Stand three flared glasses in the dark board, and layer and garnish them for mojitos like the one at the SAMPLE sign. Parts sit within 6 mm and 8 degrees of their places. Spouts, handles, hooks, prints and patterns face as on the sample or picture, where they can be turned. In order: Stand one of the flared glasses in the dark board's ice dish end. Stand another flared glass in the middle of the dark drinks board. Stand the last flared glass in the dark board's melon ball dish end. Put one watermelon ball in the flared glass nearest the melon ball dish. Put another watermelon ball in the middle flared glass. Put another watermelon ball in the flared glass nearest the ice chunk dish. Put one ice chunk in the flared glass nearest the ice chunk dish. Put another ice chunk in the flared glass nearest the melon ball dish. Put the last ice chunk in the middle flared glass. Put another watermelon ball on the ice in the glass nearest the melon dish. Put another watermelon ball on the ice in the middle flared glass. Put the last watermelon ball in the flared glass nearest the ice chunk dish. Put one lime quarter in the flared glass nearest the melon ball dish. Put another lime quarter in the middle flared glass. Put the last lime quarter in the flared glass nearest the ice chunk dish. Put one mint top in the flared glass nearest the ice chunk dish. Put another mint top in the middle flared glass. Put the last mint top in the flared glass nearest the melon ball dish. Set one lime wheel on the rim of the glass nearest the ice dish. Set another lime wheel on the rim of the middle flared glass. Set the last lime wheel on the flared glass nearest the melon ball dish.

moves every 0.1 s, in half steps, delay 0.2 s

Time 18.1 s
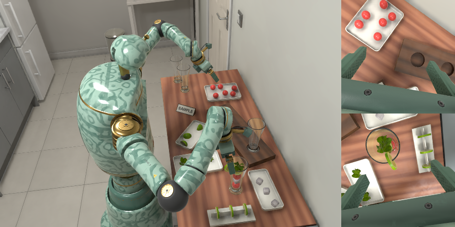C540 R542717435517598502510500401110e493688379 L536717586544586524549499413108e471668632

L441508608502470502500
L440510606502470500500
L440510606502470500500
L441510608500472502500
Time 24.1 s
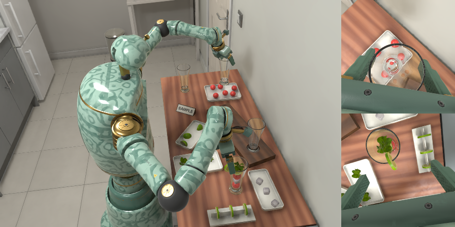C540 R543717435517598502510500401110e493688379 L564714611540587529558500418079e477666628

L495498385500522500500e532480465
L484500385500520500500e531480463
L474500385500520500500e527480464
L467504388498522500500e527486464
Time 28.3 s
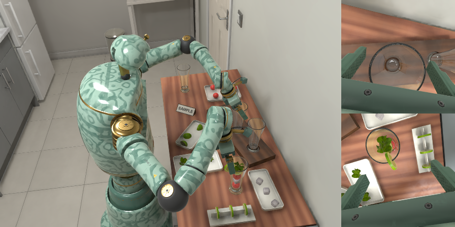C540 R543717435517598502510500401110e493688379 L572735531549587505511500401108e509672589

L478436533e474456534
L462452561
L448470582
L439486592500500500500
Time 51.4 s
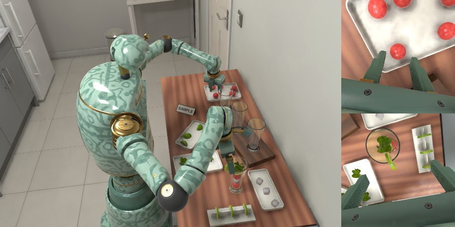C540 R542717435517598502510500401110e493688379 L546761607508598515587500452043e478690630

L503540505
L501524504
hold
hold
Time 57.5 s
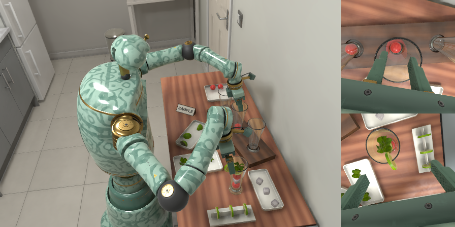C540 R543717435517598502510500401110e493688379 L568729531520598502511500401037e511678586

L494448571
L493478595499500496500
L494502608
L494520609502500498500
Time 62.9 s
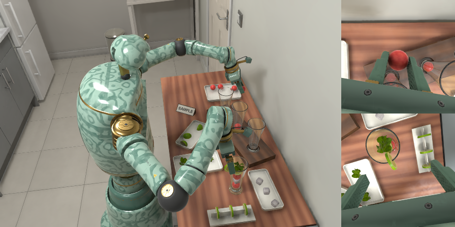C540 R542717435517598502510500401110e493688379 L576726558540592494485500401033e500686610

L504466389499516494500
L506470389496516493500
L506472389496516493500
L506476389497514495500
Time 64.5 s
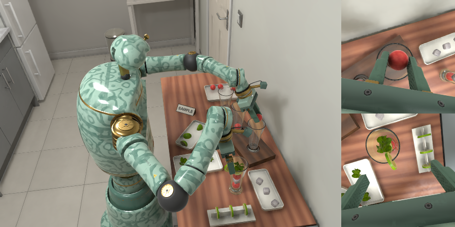C540 R542717435517598502510500401110e493688379 L582720497546587480460500409033e514683566

L495542505
L497542505
L498538502
L498528500
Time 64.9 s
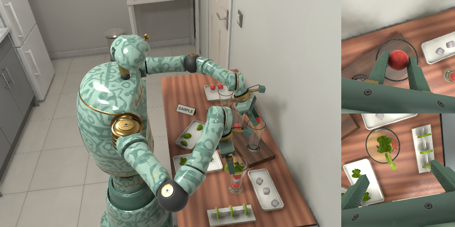C540 R542717435517598502510500401110e493688379 L582727498546587480460500409033e514686567

L498516500
hold
hold
hold
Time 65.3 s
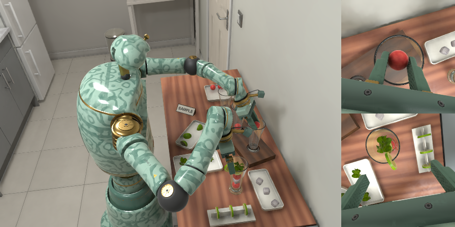C540 R542717435517598502510500401110e493688379 L582732498546587480460500409033e514690568

L500498500500500500505
hold
hold
hold
hold
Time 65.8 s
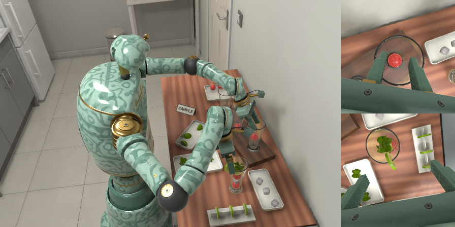C540 R542717435517598502510500401110e493688379 L582732498546587480460500409038e514690568

hold
hold
R519502504500500502460 L498476500
R544508505498500502460 L498450500
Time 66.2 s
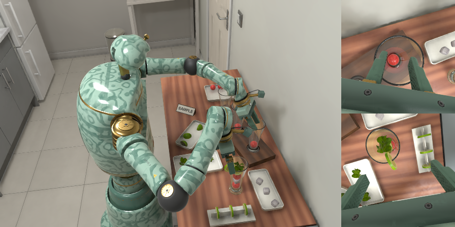C540 R542717435517598502510500401110e493688379 L582732498546587480460500409038e514690568

R569514508499500504460 L497434505
R584518509499502506466 L491434516
R592526512500504508500 L474444544501496504500
R592534512500504508500 L460456572501490506500e490464571
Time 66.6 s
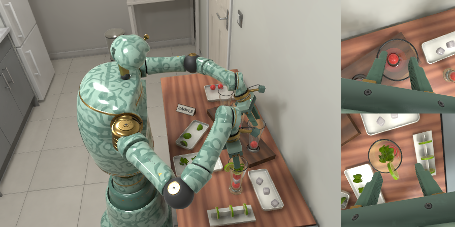C540 R551718436515599502510500401058e499689383 L581724499546587480460500409038e514686568

R588544512499502506500 L449472590504486509500e484464583
R582554510499502506500 L444484597504484511500
R571568508499502506500 L443492600504484511500
R558578506499502506500 L445496599504484511500
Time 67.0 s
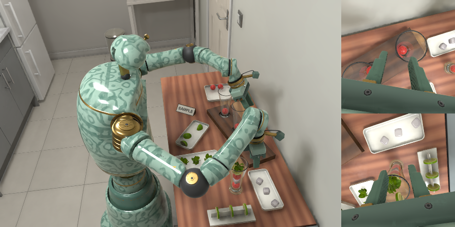C540 R570726438508600501508501400036e511694396 L574714511544588483465500406038e512678581

R540586506499502506500 L443498600505484513500
R525586503499502504500 L443500600503482514500
R513572501498502502500 L441500600503482514500
R504552501 L441502600503482514500
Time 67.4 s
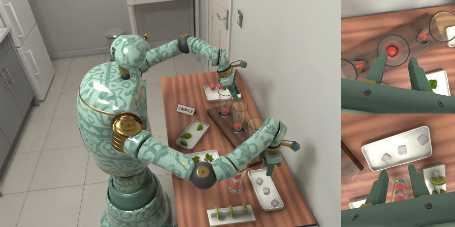C540 R582742439501600501507501400036e518701408 L562713532539592490476500403038e506675599

R500526500 L443504600502484512500
L443506600502484512500
R500500500 L441504600503482514500
L441504598501482514500
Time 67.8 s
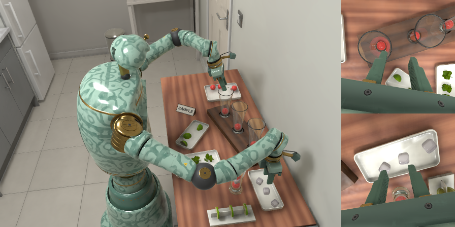C540 R583753439500600500506500400036e518707411 L550713552532595496488500401038e495673615

L443506598501482514500
L443506598500484512500
L443506598500484512500
L447506591500486510500
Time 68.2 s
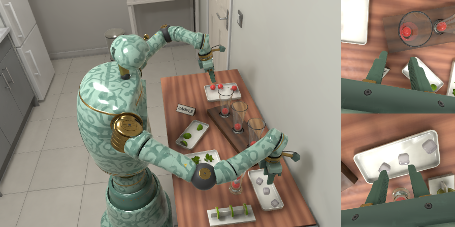C540 R583753439500600500506500400036e518707411 L538714572524597500501499400038e480673628

L458506574
L470504551501496504500
L483502528
hold
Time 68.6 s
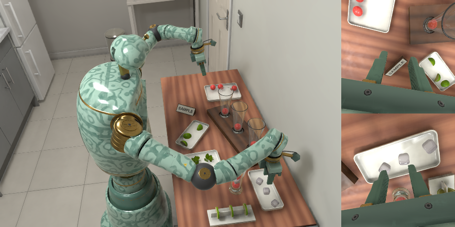C540 R583753439500600500506500400036e518707411 L528715590519598501510499400038e465676637

hold
hold
R498518490 L498498500
R496540480
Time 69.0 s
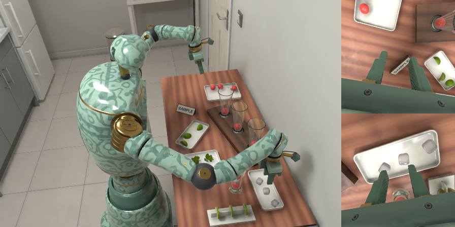C540 R584753439500600500506500400036e518707411 L526716594517598501510499401038e461677638

R498562480
R500568488
R500560498
R498542500
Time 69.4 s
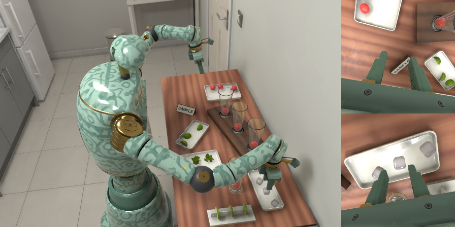C540 R583761436500600500506500400036e516711411 L525716594517598501510500401038e461677638

R498522500500502500500
hold
hold
R500498500
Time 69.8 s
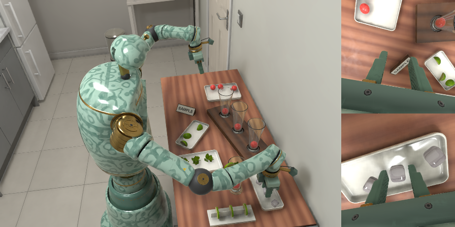C540 R583771436500600500506500400036e515715412 L525716594517598501510500401038e461677638

R500498498500500500486
hold
hold
hold
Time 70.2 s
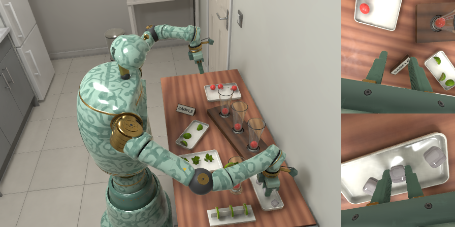C540 R583771436500600500505500400024e515715412 L526716594517598501510500401038e461677638

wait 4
R498498500
hold
hold
R498474500
R498446500
R498420500
R497408505
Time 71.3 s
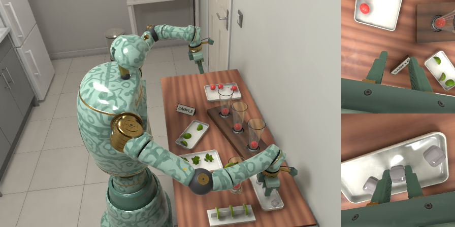C540 R583769436499600500505500400024e515714412 L526716594517598501510500401038e461677638

R497404527500498498500
R497412554
R497424574500498498500
R497432586501498496500
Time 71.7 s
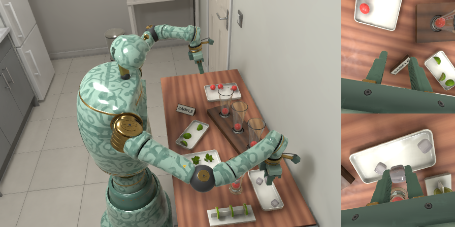C540 R583751438501600500506500400024e517706410 L525716594517598501510500401038e461677638

R496440591501498496500
R495444595501498496500
R496448599501496496500
R496450601501496496500
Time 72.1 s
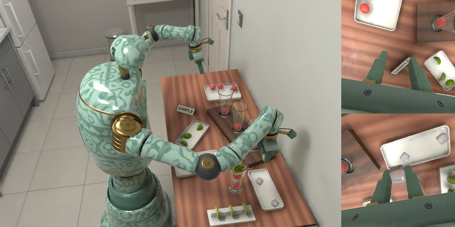C540 R583736455504600500507500400024e522699417 L526716594517598501510500401038e461677638

R496454601501498496500
R496458601501498494500
R498464600
R497472597501498496500
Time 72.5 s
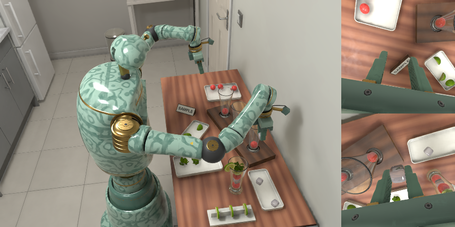C540 R582726476507600501509500400024e527692430 L526716594517598501510500401038e461677638

R497490576
R499506547
R501508522
hold
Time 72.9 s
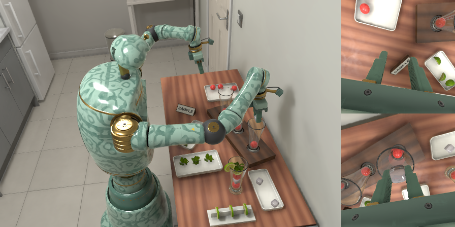C540 R582721496510600501510500401024e528687446 L525716594517598501510500401038e461677638

hold
hold
R501518487
R502538481
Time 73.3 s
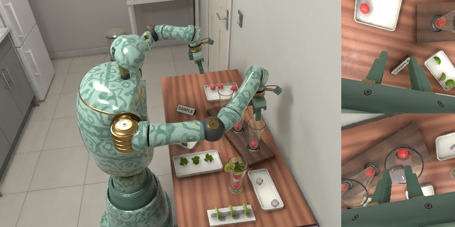C540 R582722499510600501510500401024e528687449 L525716594517598501510500401038e461677638

R503556485
R501564494
R500556498
R498540500
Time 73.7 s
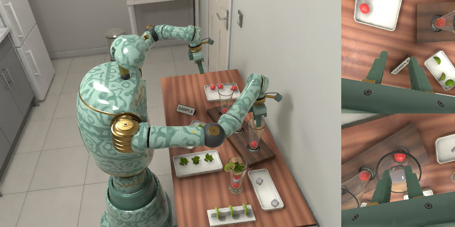C540 R582731496510600501510500401024e528692446 L526716594517598501510500401038e461677638

R498520500
hold
hold
R500498500500500498505
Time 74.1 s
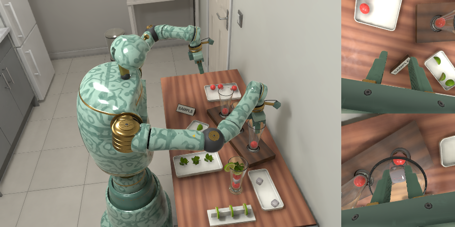C540 R582738496510600501510500401024e527698445 L526716594517598501510500401038e461677638

hold
R498500498500500500500
hold
hold
hold
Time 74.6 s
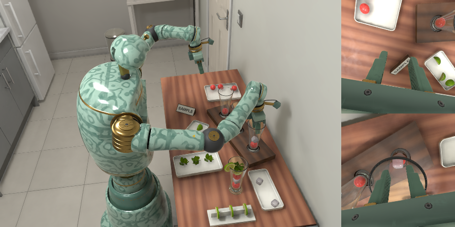C540 R582738496510599501510500401029e527698445 L526716594517598501510500401038e461677638

hold
R500476500
R498450500
R498424500
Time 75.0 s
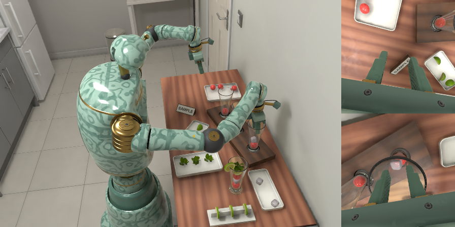C540 R582738496510599501510500401029e527698445 L525716594517598501510500401038e461677638

R497418496
R498430482500498500500
R498452462500496498500
R500480431499492496500
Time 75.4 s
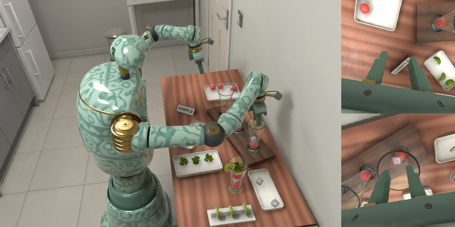C540 R582725496510599501510500401029e528690446 L525716594517598501510500401038e461677638

R499502408501488494500
R499520398503486493500
R499530398503486493500
R500534400501484494500
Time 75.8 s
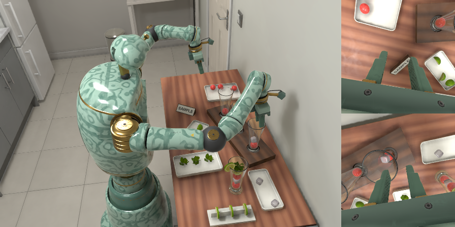C540 R582719483513599502516500401029e527689434 L526716594517598501510499401038e461677638

R500536400500484492500
R500538400500484492500
R501542404502484491500
R501544404503484493500e455550442
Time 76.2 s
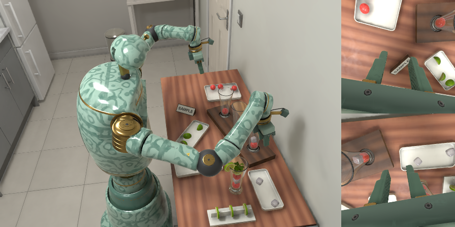C540 R583726462518598505527500404029e521698415 L526716594517598501510499401038e461677638

R501544406503486493500
R501546406502486491500
R501548408502484491500
R500552412503486493500
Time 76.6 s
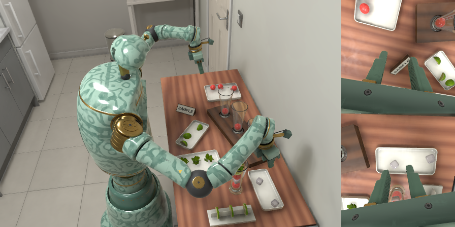C540 R583736442522597510538501407029e512708402 L525716594517598501510499401038e461677638

R502554420503488493500
R502548442501492496500
R503540465
R501522484500498498500
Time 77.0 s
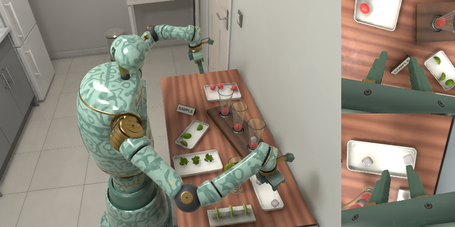C540 R583747423526595515547501412029e503714394 L525716594517598501510499401038e461677638

hold
hold
hold
R507520505500498500507
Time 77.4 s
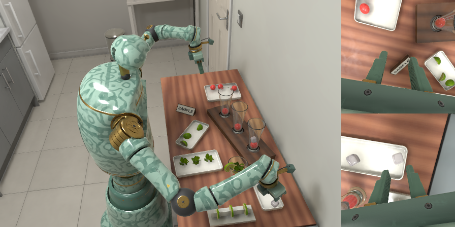C540 R583752418527595516549500413029e501716393 L526716594517598501510500401038e461677638

R514542509
R519560512500498500500
R519564512500498500500
R516556509
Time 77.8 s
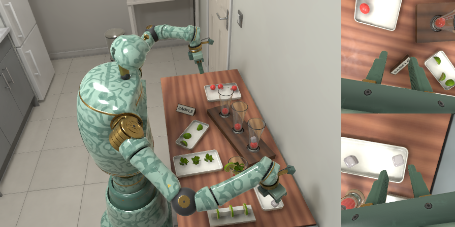C540 R585756419527595516550500413036e501718394 L525716594517598501510500401038e461677638

R511540506
R505520503
R500506502
hold
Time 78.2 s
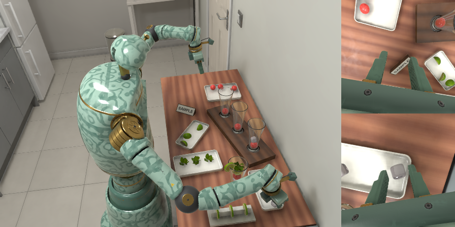C540 R588768421526595516551501414036e503722400 L526716594517598501510500401038e461677638

hold
hold
hold
R500500500500500500486
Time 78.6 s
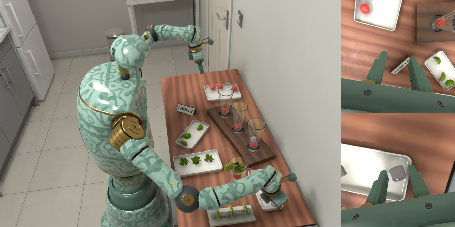C540 R588769421526595516551500414036e503723400 L525716594517598501510500401038e461677638

hold
hold
hold
hold
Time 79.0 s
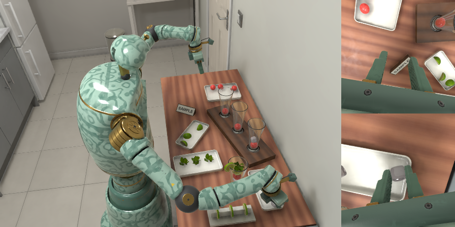C540 R588769421526595516551500414024e503723400 L525716594517598501510500401038e461677638

hold
R498474500
R498448500
R498418500
R497404507500498500500
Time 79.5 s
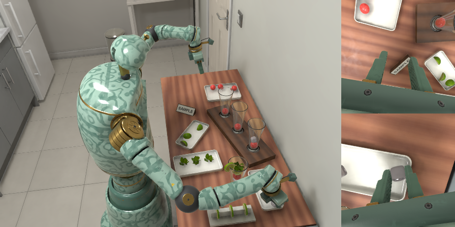C540 R588767422526595516551501414024e503722400 L526716594517598501510500401038e461677638

R492400528
R485412554500496500500
R479426576500494500500
R475438589502492500500
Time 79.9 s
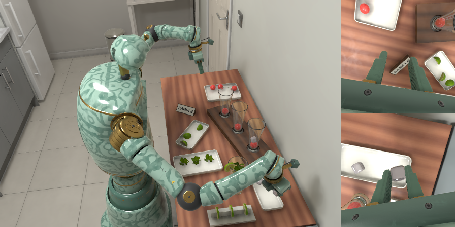C540 R588749424526595516552500414024e506715398 L525716594517598501510500401038e461677638

R475448597502492498500
R474456599502492498500
R474460601502492500500
R472462604502492500500
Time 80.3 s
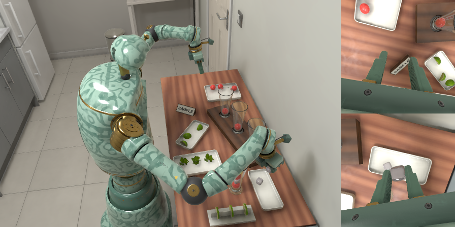C540 R583735442527595518555500417024e510710400 L525716594517598501510500401038e462677638

R472466604502492500500
R472468604504492499500
R474470603502492498500
R472474604502490498500
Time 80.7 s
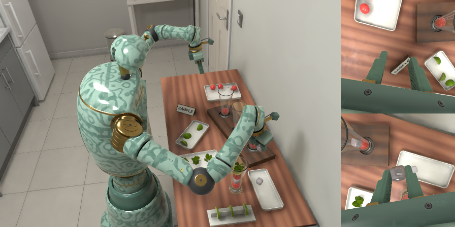C540 R578728463527594520560500420024e516707408 L526716594517598501510500401038e462677638

R473476606502490498500e527488564
R473476608504492499500e527488570
R473476608504492499500e523486573
R473480606502492498500e519484574
